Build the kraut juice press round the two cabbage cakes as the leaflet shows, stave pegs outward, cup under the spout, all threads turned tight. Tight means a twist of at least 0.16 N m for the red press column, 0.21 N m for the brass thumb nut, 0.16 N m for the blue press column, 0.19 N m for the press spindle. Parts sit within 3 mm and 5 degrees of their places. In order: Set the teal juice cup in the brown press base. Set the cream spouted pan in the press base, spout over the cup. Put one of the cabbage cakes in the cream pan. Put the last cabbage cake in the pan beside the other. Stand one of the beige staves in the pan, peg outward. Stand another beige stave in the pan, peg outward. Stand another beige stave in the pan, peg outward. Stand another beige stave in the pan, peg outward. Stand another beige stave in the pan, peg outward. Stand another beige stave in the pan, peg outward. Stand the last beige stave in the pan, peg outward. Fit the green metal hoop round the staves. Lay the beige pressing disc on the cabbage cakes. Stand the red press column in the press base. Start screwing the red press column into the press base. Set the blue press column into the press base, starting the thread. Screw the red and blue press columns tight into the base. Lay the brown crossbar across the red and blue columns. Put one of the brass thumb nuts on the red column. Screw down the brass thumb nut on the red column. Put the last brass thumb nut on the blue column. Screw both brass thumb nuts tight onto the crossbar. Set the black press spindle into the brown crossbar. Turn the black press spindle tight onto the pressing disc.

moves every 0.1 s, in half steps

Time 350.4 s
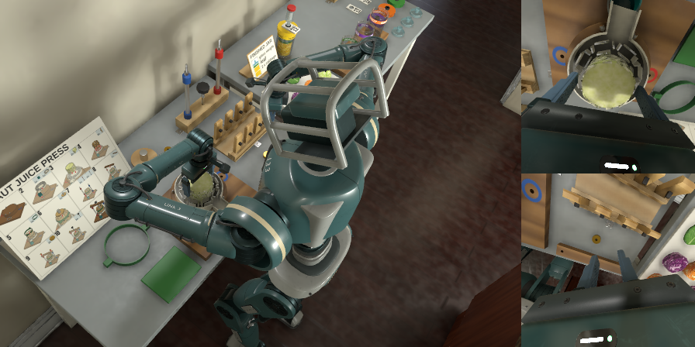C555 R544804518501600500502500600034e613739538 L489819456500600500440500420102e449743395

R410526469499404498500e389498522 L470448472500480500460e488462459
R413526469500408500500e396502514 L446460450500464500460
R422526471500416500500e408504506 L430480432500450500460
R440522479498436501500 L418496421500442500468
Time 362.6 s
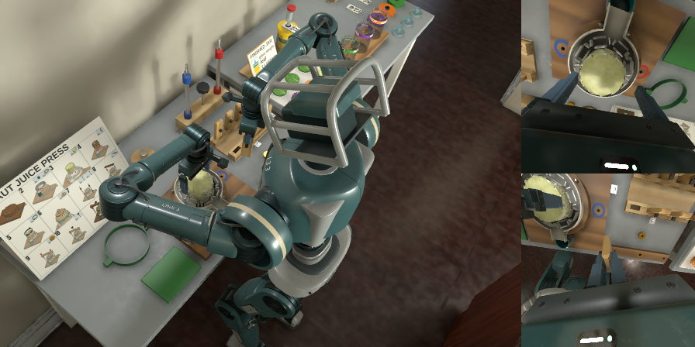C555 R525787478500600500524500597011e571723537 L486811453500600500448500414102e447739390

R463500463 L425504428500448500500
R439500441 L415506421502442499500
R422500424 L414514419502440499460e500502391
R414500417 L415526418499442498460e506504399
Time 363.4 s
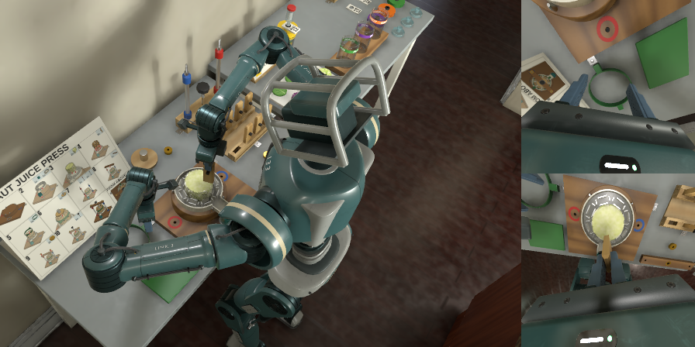C555 R495787449501600501524499597011e533722513 L451821421500600500529500404065e448742349

R440528442 L421550426500446500500
R462550466 L421550426500446500500
R481556484 L422550428498446501500
R492546496 L425546431498448501500
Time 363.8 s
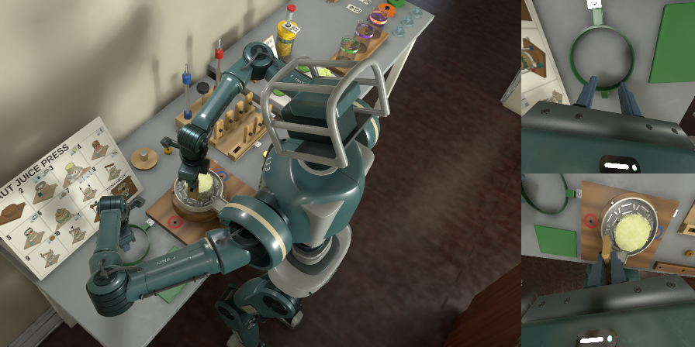C555 R486796440501600500524499597011e524727503 L434832405500600500564500423039e452745339

R498526501 L440536445500458500500
R501512502 L460526462500472500500
L477514479501484502500
L490504493
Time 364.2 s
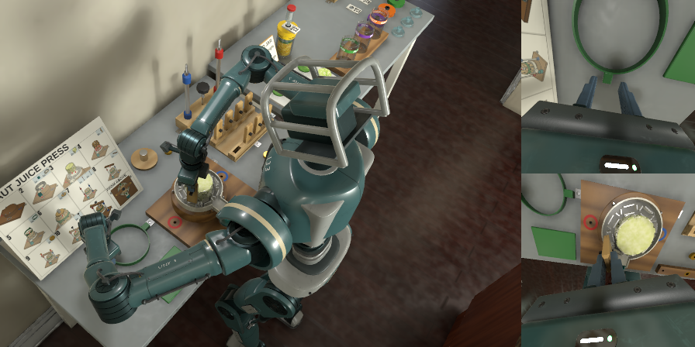C555 R486800440500600500524500597011e524729503 L425838396500600500580500440039e454747337

R500498500
L500500500
hold
R500500500
R501502502
R501504504
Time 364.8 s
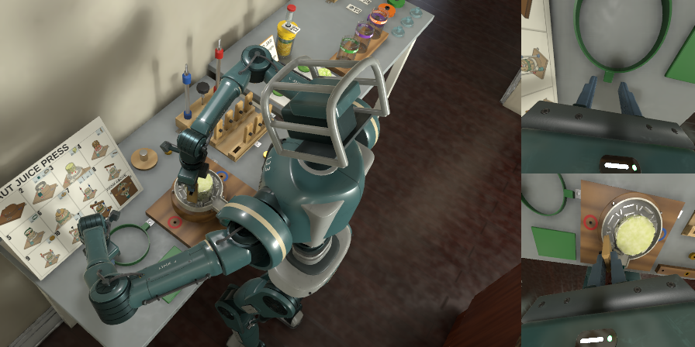C555 R486800440500600500523500597011e524729503 L424839396500600500580500441039e454747336

R500506507499500498500
R502510506
R502514506
R501520504
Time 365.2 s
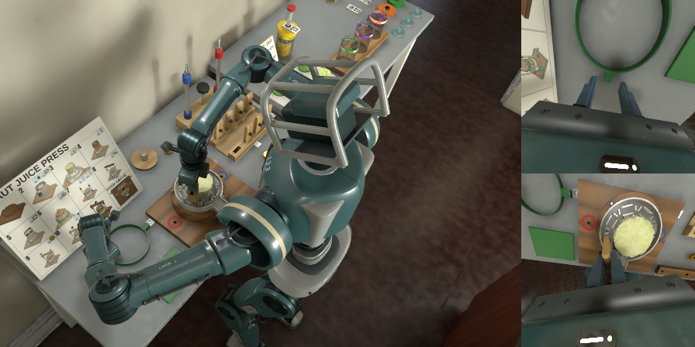C555 R486802441501600500523500597011e524730504 L424839396500600500580500440039e454747336

R501522502
R500522500
R500522500
R500518500
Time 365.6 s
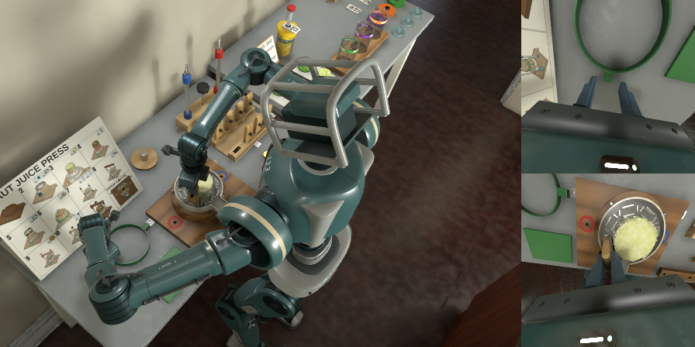C555 R486806441501600500524500597011e524733504 L424839396500600500580500440039e454747336

R502512499
R502506499
hold
hold
R502504499499500498515
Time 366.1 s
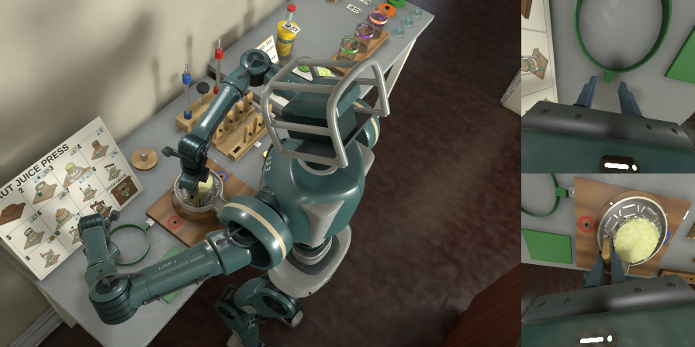C555 R486807441501600500524500597011e524734504 L424839396500600500580500440039e454747336

hold
R500504500
hold
R500490500
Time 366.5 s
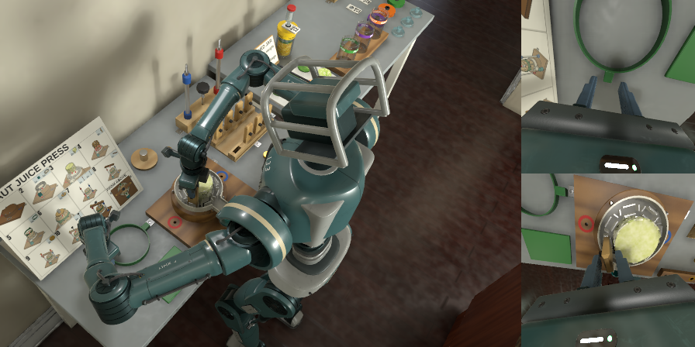C555 R486808441502600499524500597026e524734504 L424839396500600500580500440039e454747336

R500476500
R502456509500498500508
R505440524500490500500
R511444552500478500500
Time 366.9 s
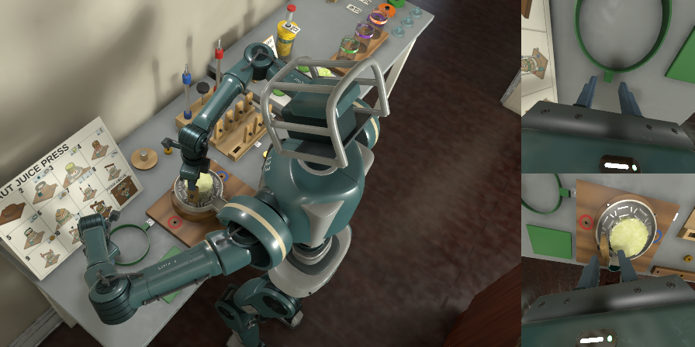C555 R487798445501600499518500598034e526730506 L424839396500600500580500440039e454747336

R516468583500466500500
R520494605500456500500
R522512618500450500500
R523524619502450499500e571512567
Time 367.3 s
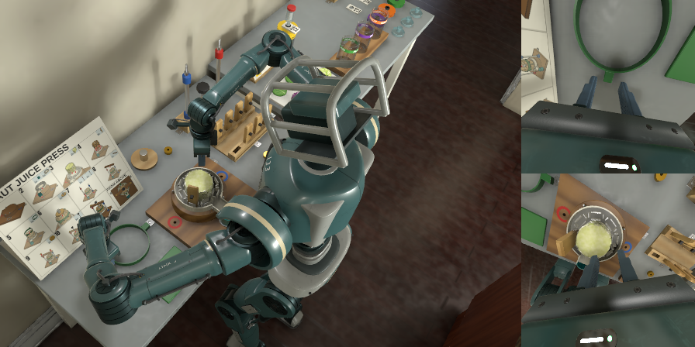C555 R490797464501600499491501600034e539729521 L424839396500600500580500440039e454747336

R523528619502450499500e574514560
R523530619502450499500e572514551
R523532619500448500500e577516548
R522532618500448500500
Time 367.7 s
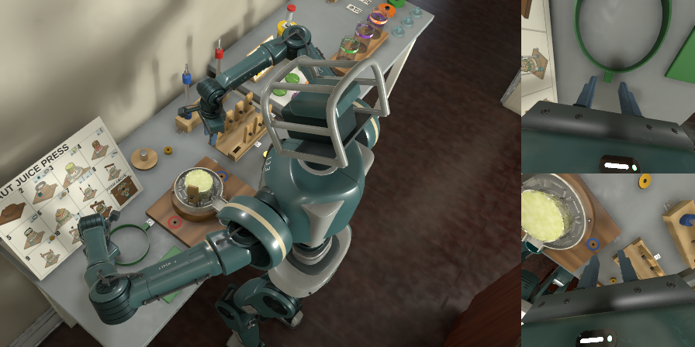C555 R495804492500600500451500587034e555732532 L424839396500600500580500440039e454747336

R522532618500450500500
R522532615502452499500
R522532608502454499500
R515528585500462500500
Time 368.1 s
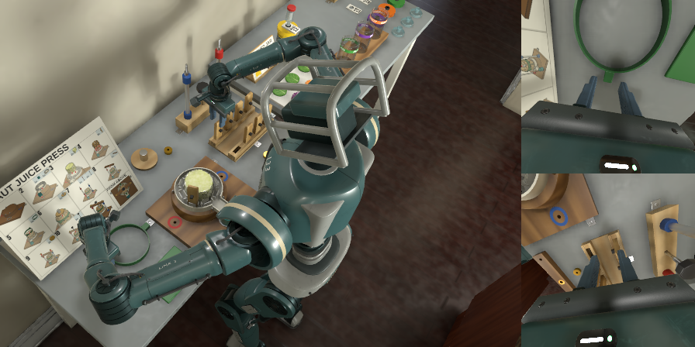C555 R499810513500600500428500569034e568736538 L424838396500600500580500440039e454747336

R510522557500474500500
R506514528500486500500
R503506510
hold
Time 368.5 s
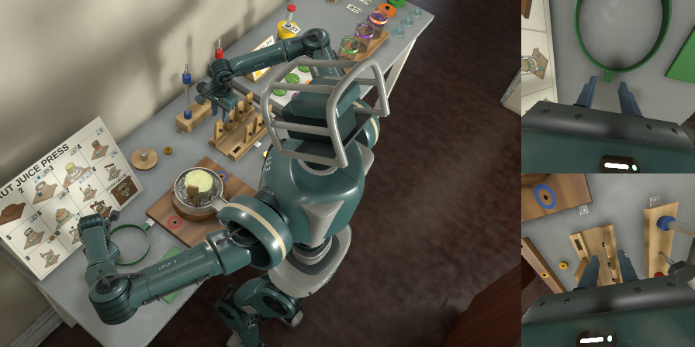C555 R500813522500600500419500559034e571738539 L424838396500600500580500440039e454747336

hold
hold
hold
R499498498
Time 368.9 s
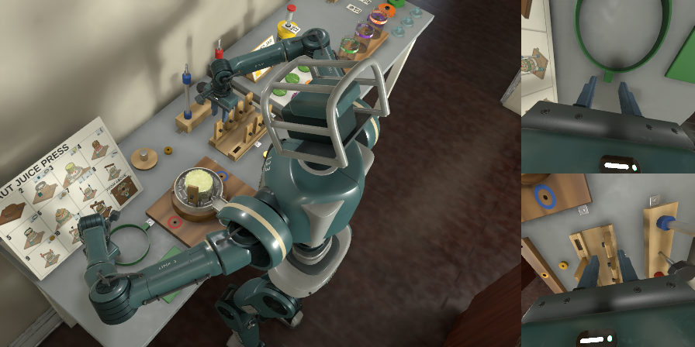C555 R500813521500600500420500559034e571738539 L424839396500600500580500440039e454747336

hold
R499500498
hold
hold
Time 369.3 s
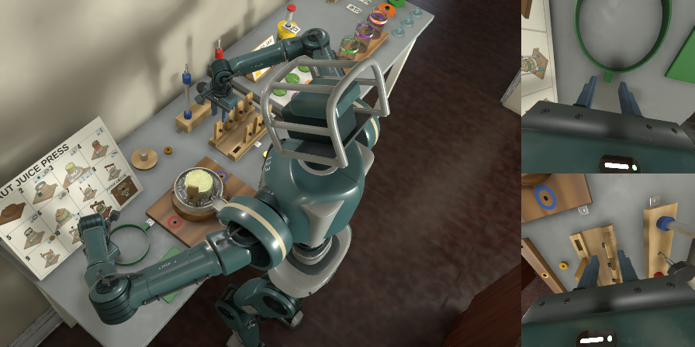C555 R500813521500600500420500559034e571738539 L424839396500600500580500440039e454747336

hold
R500504500
R498510501
R498522501
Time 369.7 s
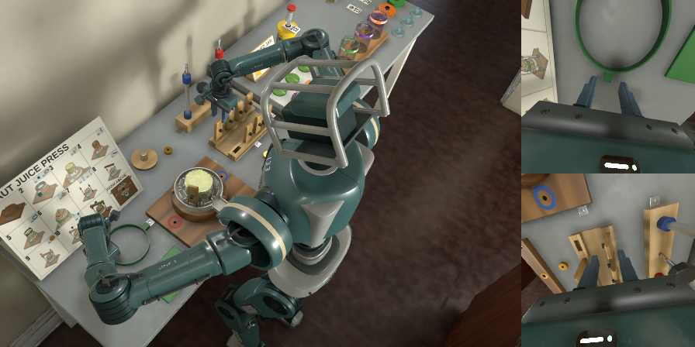C555 R500814521500600500420500560034e571738539 L424839396500600500580500440039e454747336

R498534501500498500500
R498544501
R498544501500500500473
R500534500e490508497
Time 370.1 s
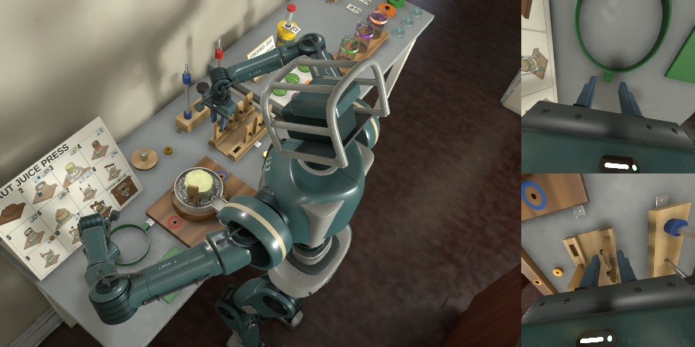C555 R500822521500600500419500559031e569742538 L424839396500600500580500440039e454747336

R500518500
hold
hold
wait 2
R501492502
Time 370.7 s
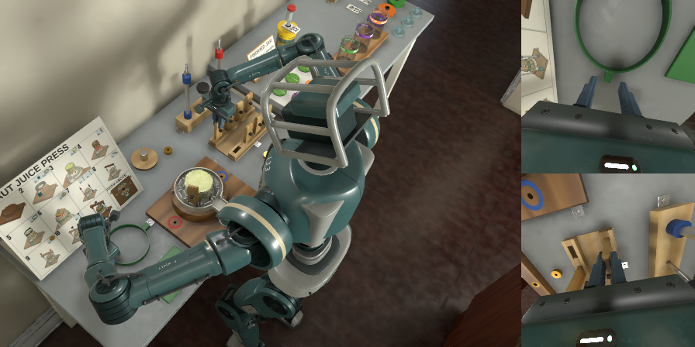C555 R500824521500600500419500559011e568742538 L424839396500600500580500440039e454747336

R501478502
R500452500
R499428496502502499500
R493414480500512500500
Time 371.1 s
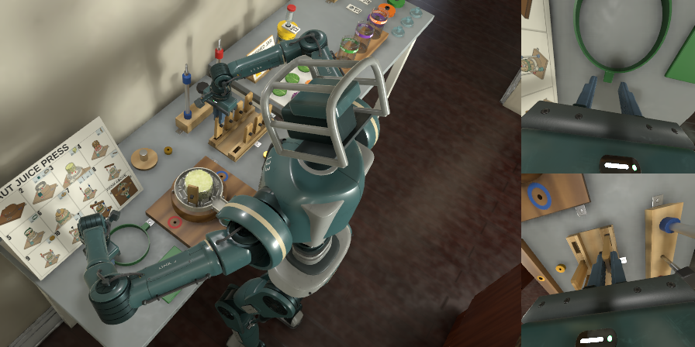C555 R500815521500600500420500560011e570738539 L424839396500600500580500440039e454747336

R487410462500528500500
R476422433500550500500
R469436406500570500500
R462446391500580500500e434464471
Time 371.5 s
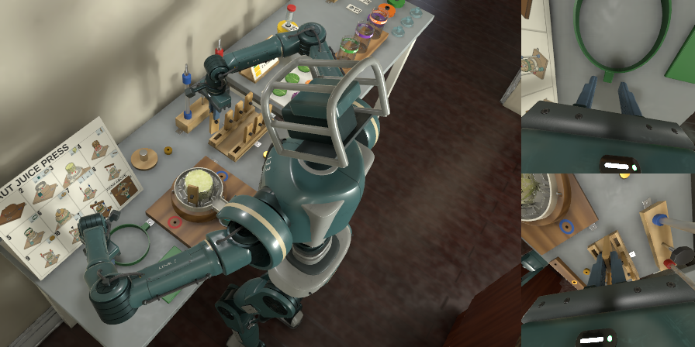C555 R496799508500600500444500583011e564731537 L424838396500600500580500440039e454747336

R462448387501584502500e428460463
R462450387500586503500e428460456
R463450386498588501500
R462450387498588501500
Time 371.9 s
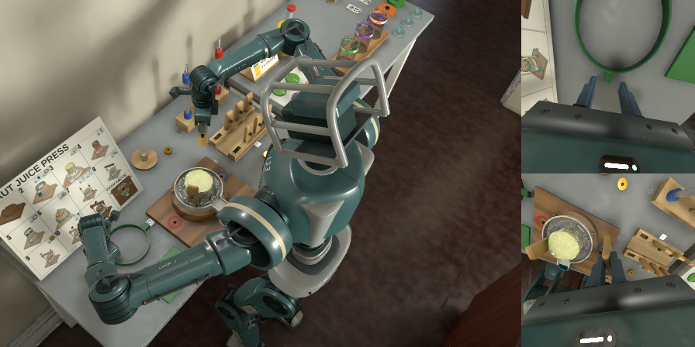C555 R488788484500600500503500600011e549723527 L424839396500600500580500440039e454747336

R462448387498588501500
R462450387498586501500
R463454388498586501500
R467474398500580500500
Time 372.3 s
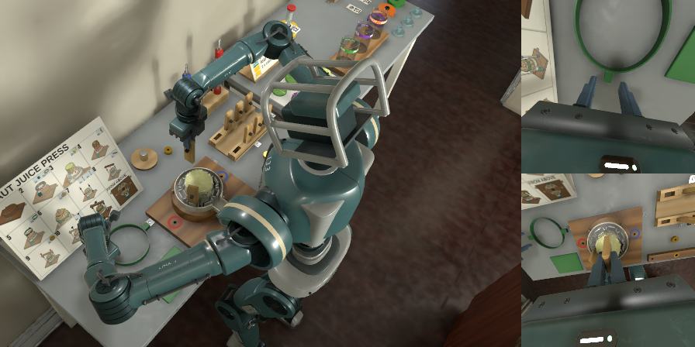C555 R480777460501600500561500579011e535715512 L424838396500600500580500440039e454747336

R472500411500568500500
R480538443498544501500
R489570471500524503500
R497590492
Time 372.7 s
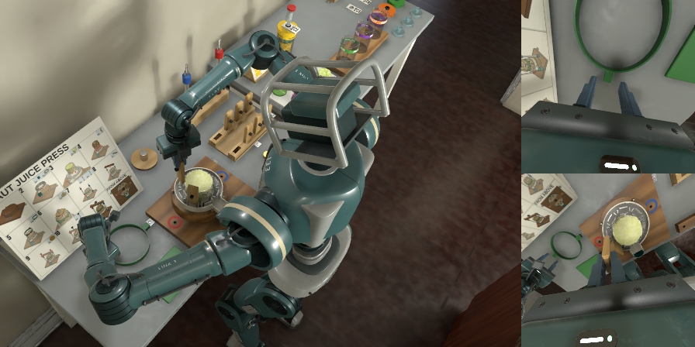C555 R476784447500600500585500553011e527716501 L424839396500600500580500440039e454747336

R499590498
R500568500500500500500
R500542500
R501520502
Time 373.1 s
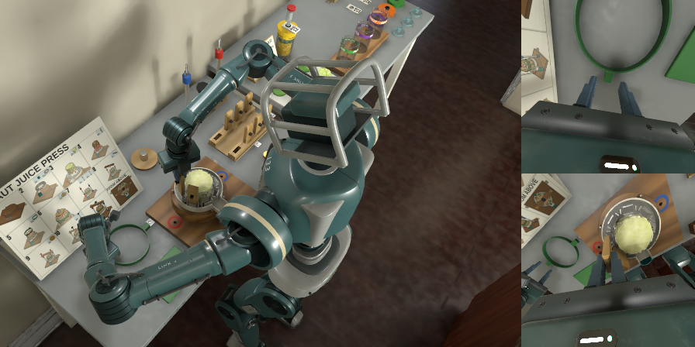C555 R476798447500600500585500552011e524723501 L424839396500600500580500440039e454747336

hold
hold
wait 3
R500500503
Re502492499
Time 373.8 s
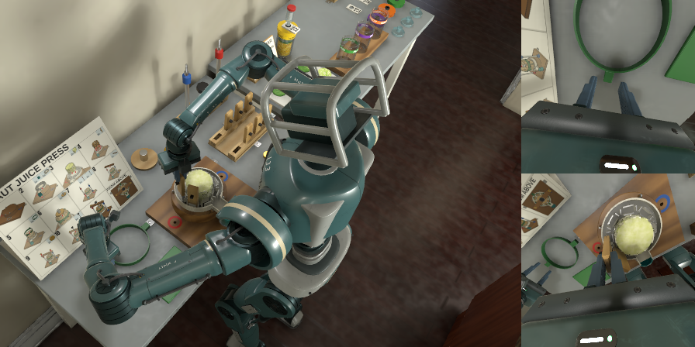C555 R476799447500600500585500552011e524724501 L424839396500600500580500440039e454747336

hold
hold
hold
R502500499
R503502500
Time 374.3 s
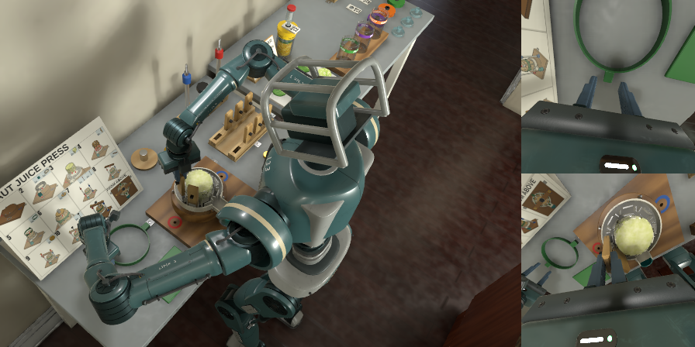C555 R476799447500600500585500552011e524723501 L424839396500600500580500440039e454747336

R504506502
R504510502
R504514502
R504518502
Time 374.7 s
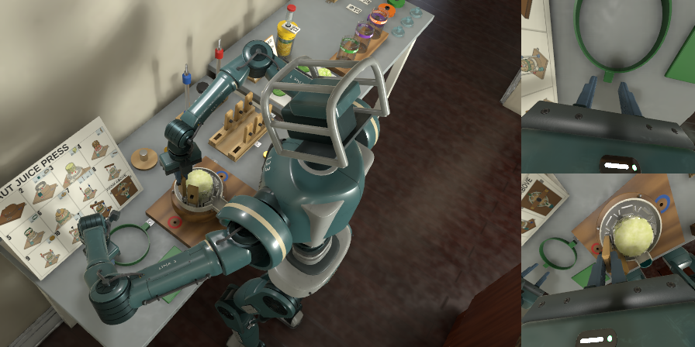C555 R477801447500600500585500552011e524724502 L424839396500600500580500440039e454747336

R503520500
R501522502
R502522499499500498500
R500520500
